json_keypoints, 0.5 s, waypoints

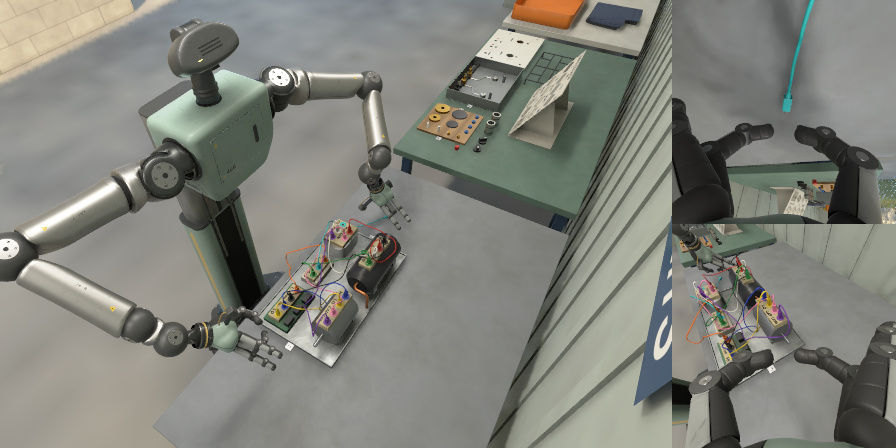R 433 -320 252, 44 74 -50, 87 -50 3, 21, tips 0 -20 129, 23 101 131, 0 18 130, -23 101 131. L 418 388 45, 20 32 -93, -89 45 -4, 21, tips 0 20 129, 23 -103 129, 0 -18 131, -23 -103 129. Base. Camera 905 -640 1247, -38 54 -75, 84 55 -4
{"right": {"points": [379.7, -409.3, 312.7, 415.2, -310.3, 251.5, 450.6, -330.6, 252.9], "thumb": [0.0, -20.3, 128.7], "index": [23.0, 100.6, 131.0], "middle": [0.0, 18.2, 130.3], "ring": [-23.0, 101.1, 130.6]}, "left": {"points": [394.2, 350.0, 156.3, 399.7, 397.0, 44.1, 436.4, 378.6, 45.7], "thumb": [0.0, 20.4, 128.8], "index": [23.0, -102.6, 128.9], "middle": [0.0, -18.3, 130.6], "ring": [-23.0, -102.6, 129.3]}, "base": [0.0, 0.0, 0.000]}

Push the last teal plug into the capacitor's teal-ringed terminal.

{"right": {"points": [379.4, -409.4, 313.0, 415.0, -310.5, 251.6, 450.3, -330.7, 253.0], "thumb": [0.0, -20.2, 128.9], "index": [23.0, 102.9, 128.8], "middle": [0.0, 18.8, 130.5], "ring": [-23.0, 103.2, 128.4]}, "left": {"points": [394.1, 350.9, 143.8, 399.9, 397.9, 31.6, 436.6, 379.2, 33.2], "thumb": [0.0, 20.3, 128.8], "index": [23.0, -102.4, 129.0], "middle": [0.0, -18.9, 130.5], "ring": [-23.0, -102.2, 129.6]}}
